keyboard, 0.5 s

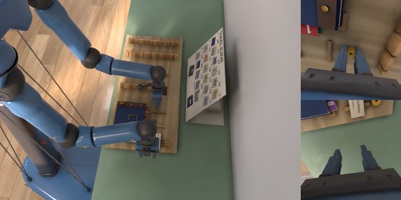R -9 1299 604, 0 100 0, 100 0 -9, 48. L 39 1361 928, 0 100 0, 9 0 100, 22. Base. Camera 1399, 0 82 57, 100 0 0

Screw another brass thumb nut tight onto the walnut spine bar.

L> a28 r55 s6 q27 x22
